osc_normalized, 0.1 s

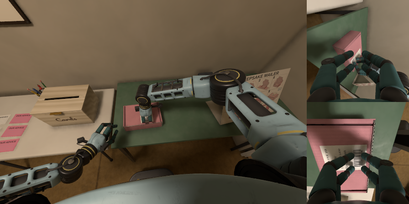R 442 -11 91, 1 0 -100, -100 -1 -1, 14, tips 19 -15 131, 19 15 131, -19 16 131, -19 -15 131. L 367 163 159, 78 -42 -47, 47 -11 87, 17, tips 19 16 131, 19 -17 131, -19 -16 131, -19 17 131. Base. Head -8 55. Camera 124 -9 703, 57 -8 -82, -14 -99 0

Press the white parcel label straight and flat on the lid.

[0.000, 0.000, 0.000, 0.000, 0.000, 0.000, 0.75, 0.000, 0.000, 0.000, 0.000, 0.000, 0.000, 0.000, 0.000, 0.000, 0.000, 0.000, 0.000, 0.000, 0.000, 0.000, 0.000, 0.000, 0.000, 0.69, 0.000, 0.000, 0.000, 0.000, 0.000, 0.000, 0.000, 0.000, 0.000, 0.000, 0.000, 0.000, 0.000, 0.000, 0.000, 0.000, 0.000]
